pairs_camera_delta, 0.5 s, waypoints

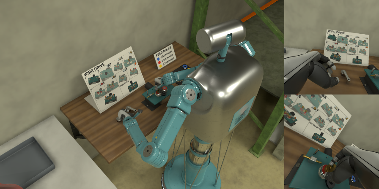R 110 -28 1870, 0 68 73, -37 -68 63, 13, tips 14 27 124, 15 66 125, 6 45 63. L -75 114 1674, 34 -3 94, 89 34 -32, 22, tips 15 -29 125, 24 -66 126, 6 -65 126. Base. Camera 1461, 0 -68 -73

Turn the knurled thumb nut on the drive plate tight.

R: position x=+0 y=+0 z=+0 rotation rx=+0.1 ry=-0.3 rz=-0.9 grip=+7 thumb thumb_x=+1 thumb_y=-5 thumb_z=+0 index index_x=+0 index_y=+4 index_z=+0 middle middle_x=+0 middle_y=-1 middle_z=+10 | L: position x=-1 y=+0 z=+0 rotation rx=+0.1 ry=+0.1 rz=-0.1 grip=+1 thumb thumb_x=+0 thumb_y=+0 thumb_z=+0 index index_x=+0 index_y=-1 index_z=+0 middle middle_x=+0 middle_y=+0 middle_z=+0 | base forward=+0 left=+0 turn_left=+0.0
